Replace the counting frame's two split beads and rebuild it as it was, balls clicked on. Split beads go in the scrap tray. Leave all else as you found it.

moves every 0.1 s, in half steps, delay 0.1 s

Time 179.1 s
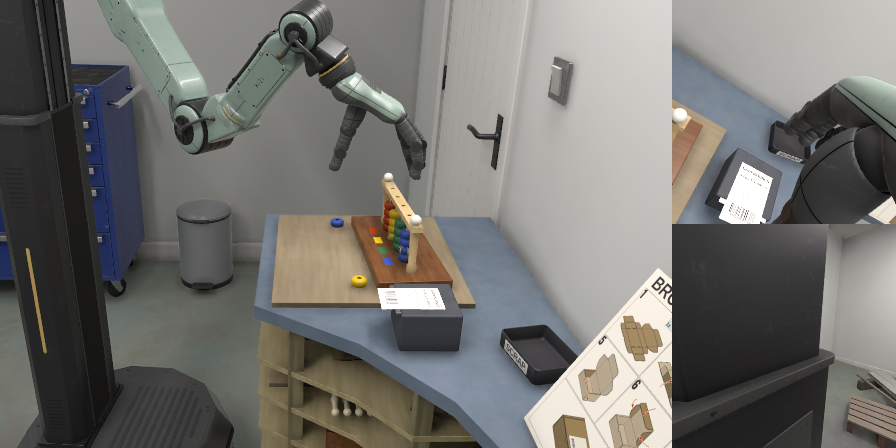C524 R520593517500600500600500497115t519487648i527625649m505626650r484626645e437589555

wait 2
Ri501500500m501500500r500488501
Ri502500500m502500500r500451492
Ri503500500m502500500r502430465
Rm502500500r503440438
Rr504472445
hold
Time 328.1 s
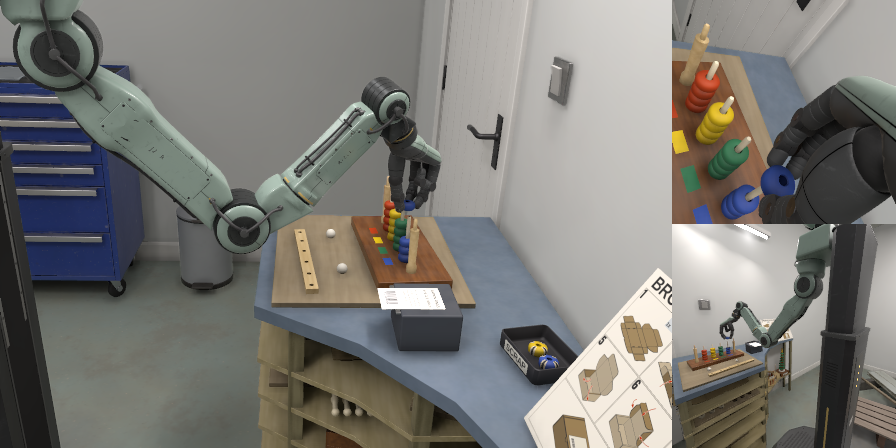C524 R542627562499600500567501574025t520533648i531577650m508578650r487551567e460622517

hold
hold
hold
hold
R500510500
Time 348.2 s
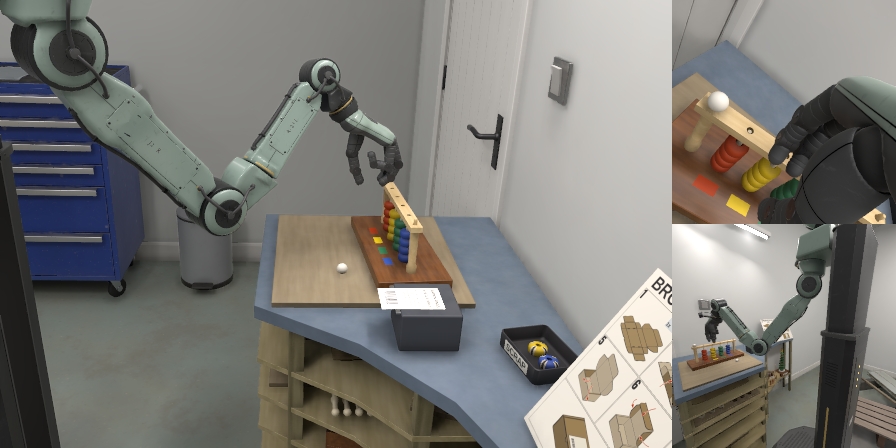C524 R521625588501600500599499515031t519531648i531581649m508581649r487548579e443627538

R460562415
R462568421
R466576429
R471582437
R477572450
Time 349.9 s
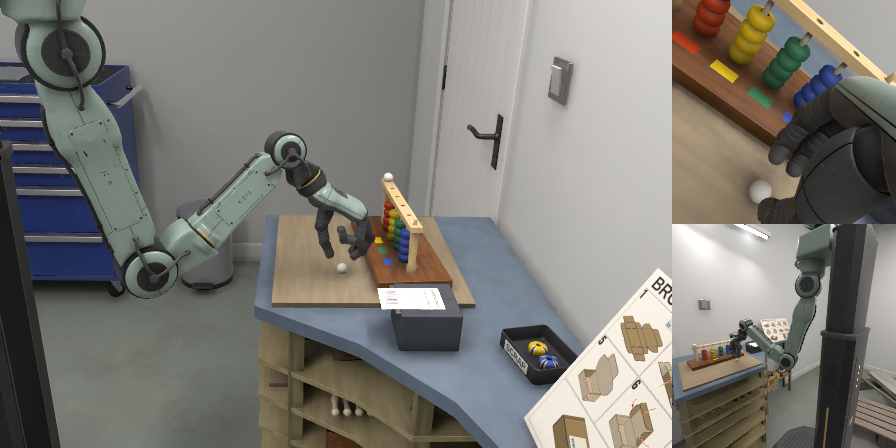C524 R507655557500600500599500515031t519531648i531581649m508581649r487548579e417645512

R500502500
R502520500
R502536500
R500536500
R500530500
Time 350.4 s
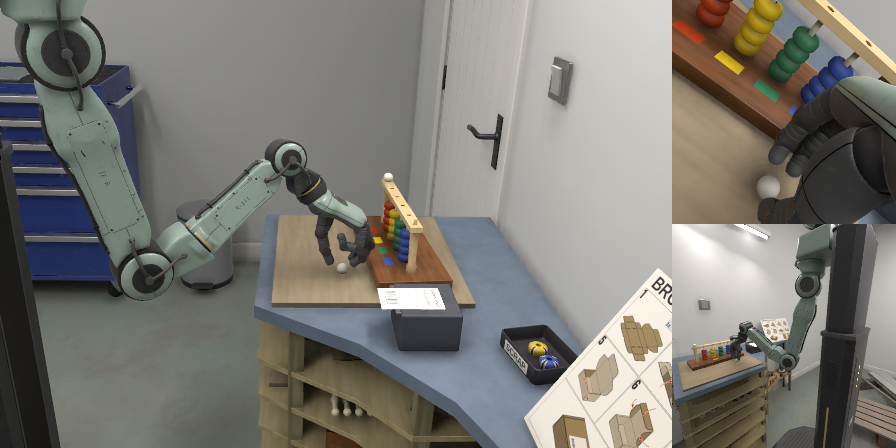C524 R508660557500600500599500515031t519531648i531581649m508581649r487548579e415645511

R500518500
hold
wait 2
Rt500503500i500498500m500497500
R500502502t500504500i500497500m500496500
Rt500504500i500497500m500496500
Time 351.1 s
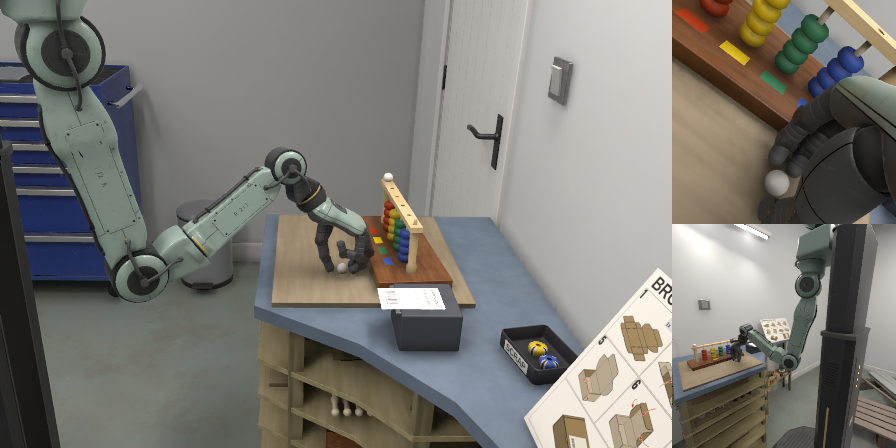C524 R508663557500600500599500515029t519532648i531580649m508580649r487548579e413646509

Rt500504500i500497500m500496500
Rt500504500i500497500m500496500
Rt500504500i500497500m500496500
Rt500504500i500496500m500496500
Rt500499500m500499500
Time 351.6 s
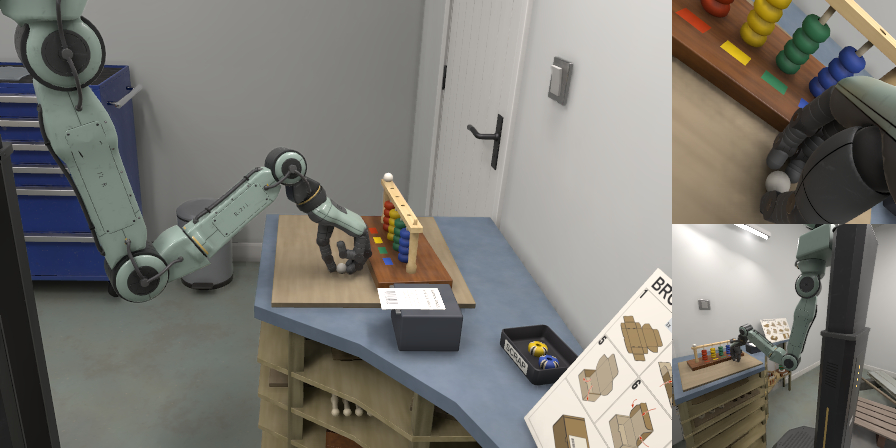C524 R508663557500600500599500515019t520537649i531575649m508574650r487548579e413646509

Rt500499500i500496500m500501500
R500496500i500496501
R506474498i500496500
R512446496t500502500i499500500m500499500
R526424495t500507499i499499499m500497499r500500499
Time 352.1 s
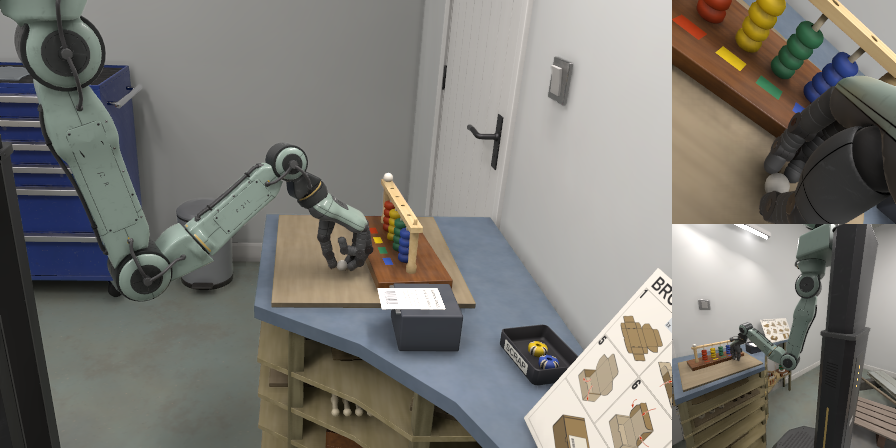C524 R509659557500600500599500515018t520536649i531570650m508574650r487548579e414645510

R540412493t501509498i499499499r500500496
R550406489t500507498i499497499m500497499
R558408487t500507498i499496499m500496499r500500496
R564412487t500508498i499495498m500495498r500500497
R568420486t501509498r500500497
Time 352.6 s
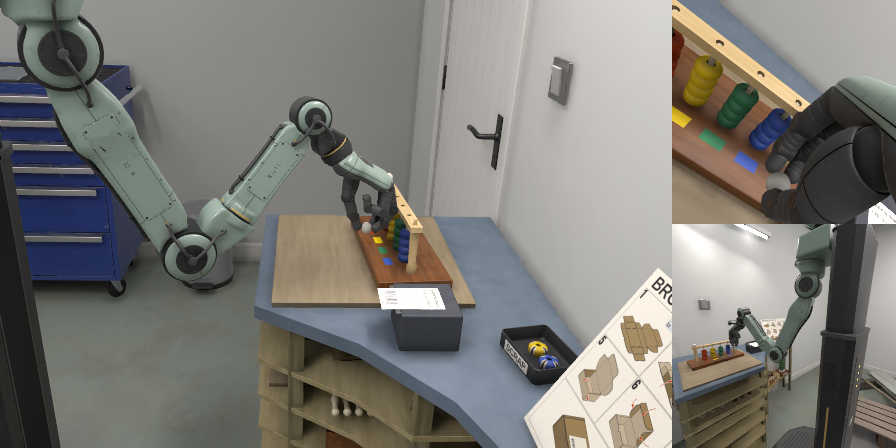C524 R521635554500600500599500515015t519538648i530571650m508573650r487548575e434638518

R580432484t501510497i499494498m500494497r500501497
R586450480t501511497m500494498r500501497
R572484482t501512497r500501497
R552514489t501513496i499494498m499493498r500501497
R528516495t501515496i499493498
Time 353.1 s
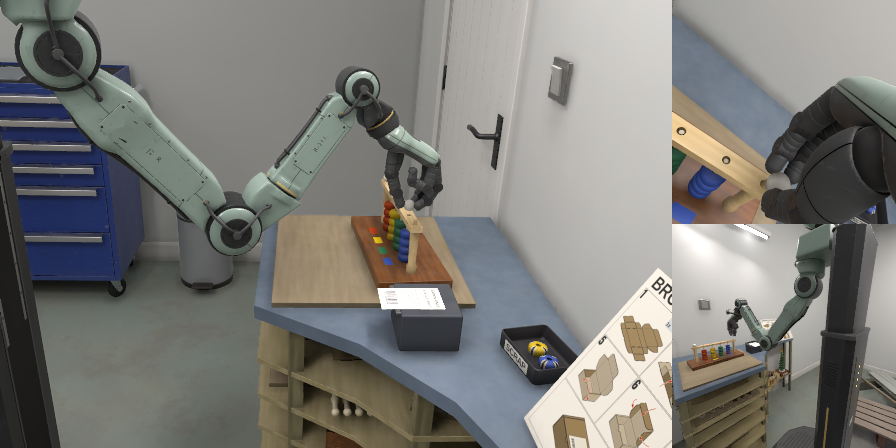C524 R540622550499600500599501515014t519538648i530571650m508573650r487550570e455625521

Rm500493497r500501498
R498502502t501514496r500502499
hold
hold
R500502500
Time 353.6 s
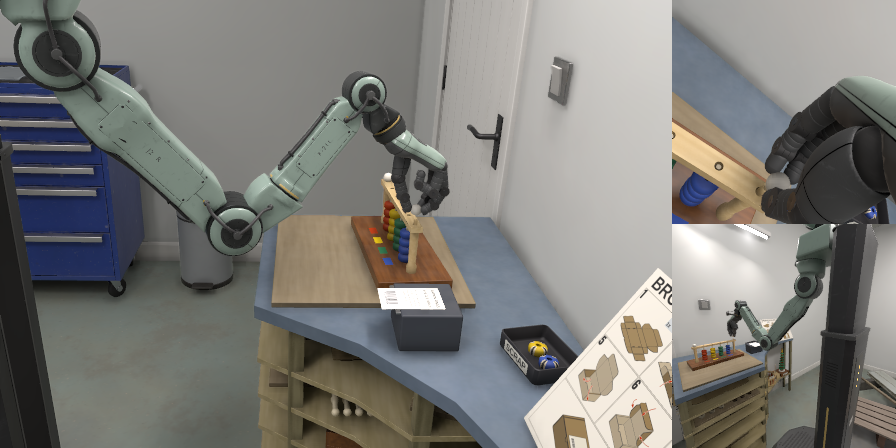C524 R544624550500600500599500515013t519539648i530570650m508573650r487552568e456625520

hold
R500502500
hold
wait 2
R500510502t502523492i498489496m499488494r500499501
R500520502t504534485i497483493m499482491
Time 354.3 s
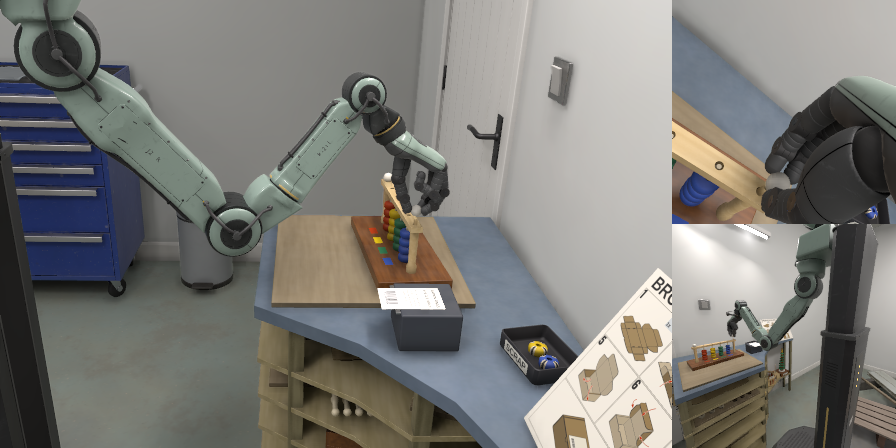C524 R544624550500600500599500515013t519539648i530570650m508573650r487552568e455625520

R500520502t504535485
R500518500t504535485i497483493r500500499
R500516500m498482491
R500526498t504525489m498484492
R502536496t504518493i499493498m498486494
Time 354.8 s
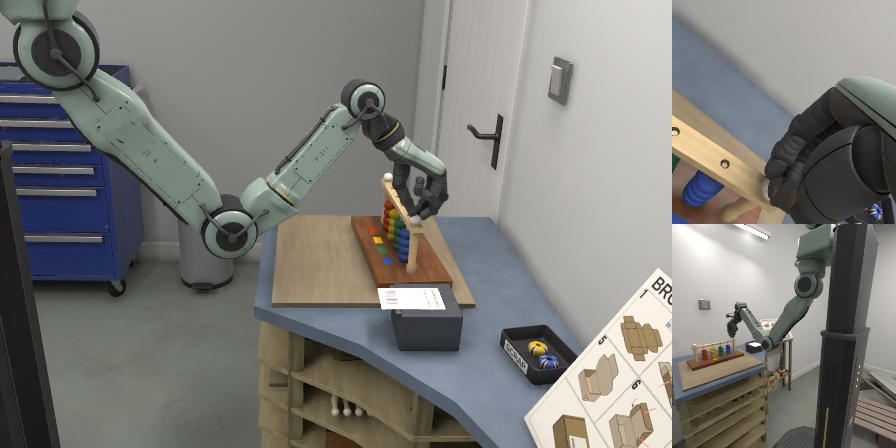C524 R544627550501600500599499515000t519550645i529564647m509571649r487551568e454627520

R502542496t503513495i499495498m498489495r500500501
R502548496t503508497i500498499m498491496r500500502
R502556496t502503499i501500500m499493497r500499503
R502562496t502498501i501502501m500495499r500499503
R502566496t501495503i500504502m500497500r500499504
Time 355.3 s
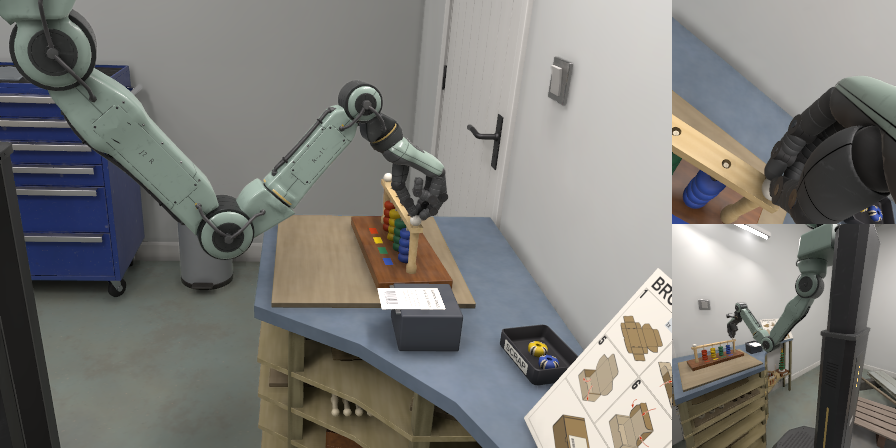C524 R544628550503600501599497515000t519551645i530563647m508572649r487551569e453627519

R502564498
Rt501497502i500503501r500499503
hold
hold
R502544496t502496502i500504501m500498500r500500502
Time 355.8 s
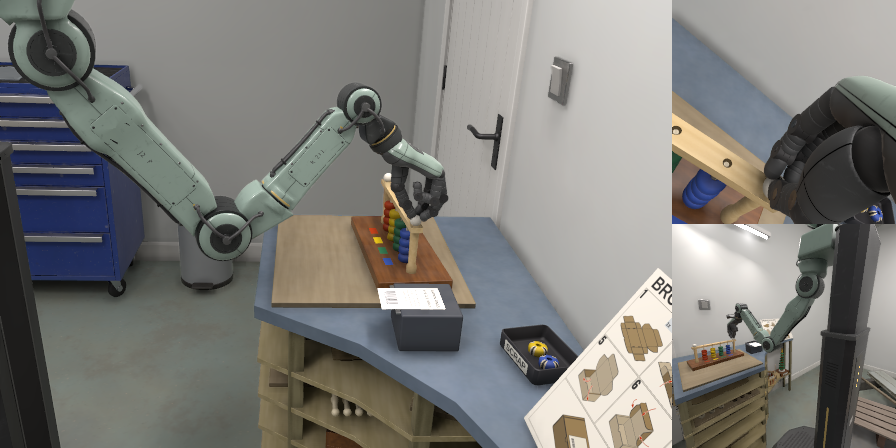C524 R544628550503600501599497515001t518548645i530565648m508572649r487549574e452628519

R500526496t501490503i501509502m500503501r500499503
R502516496t501484503i501515502m500508501r500499504
R500508496500502502500t501482503i501514501m500510501r500499504
R498504498502500498500t500482503
R498496500502500496500t500492501
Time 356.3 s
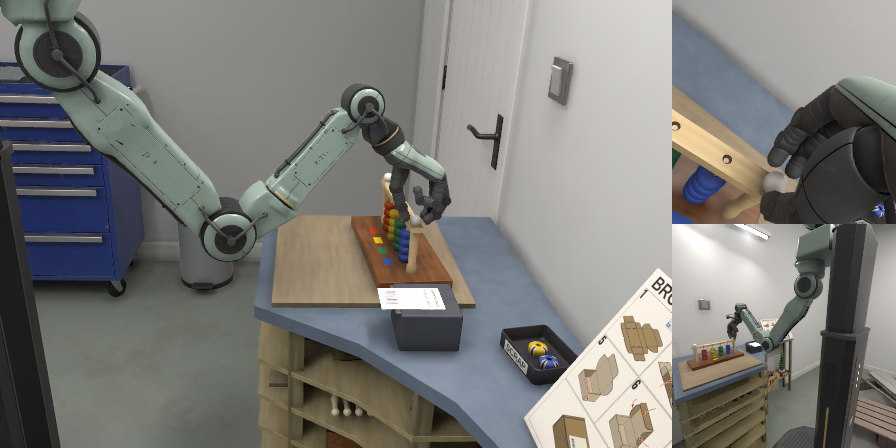C524 R544629550501600500599499515027t520534648i531580650m508581650r487548579e453628519

R498500498500500496500t500498500
R498506500500500496500t500501500
R500508500500500496500
R500508500
R500506500500500498500
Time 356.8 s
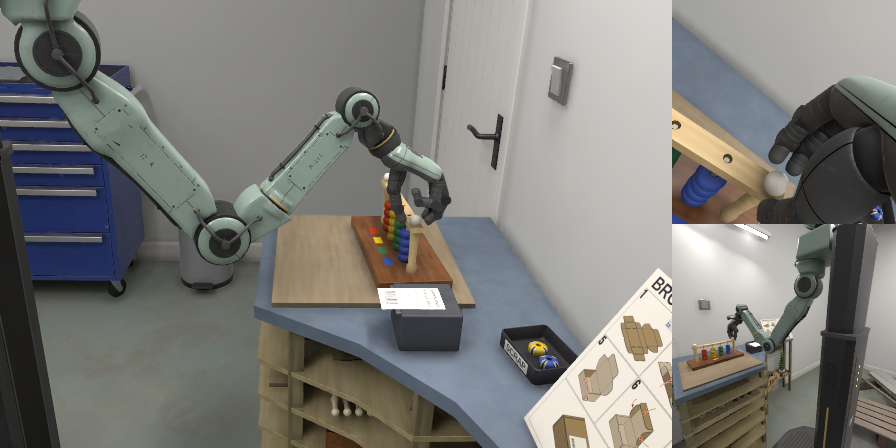C524 R544630550505600500599495515033t520530649i531582650m508582650r487548580e450629518

R500504500
hold
R500502500
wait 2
Rt500502500i500499500m500498500
R500502498t500505500i500495500m500495500
Rt500505500m500495500
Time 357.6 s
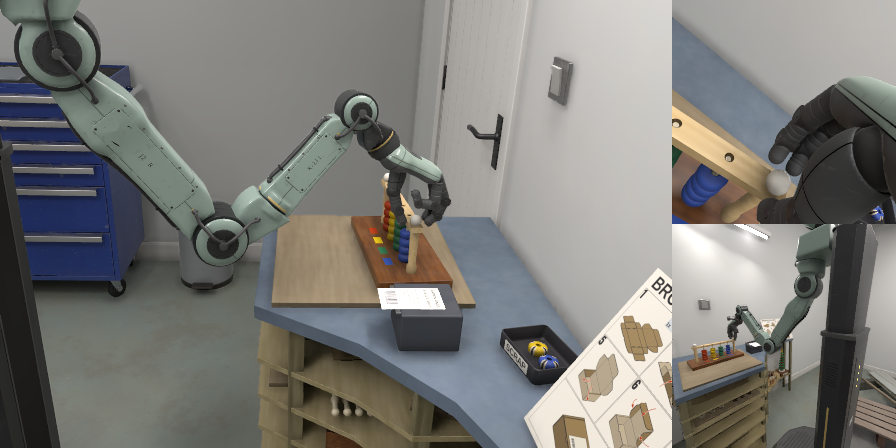C524 R544631550505600501599495515033t520530649i531582650m508582650r487548580e450630518

R500502500t500505500i500495500m500495500
Rt500504500i500495500m500495500
Rt500504500i500495500m500495500
Rt500504500i500495500m500495500
Rt499500500i499499500m500499500
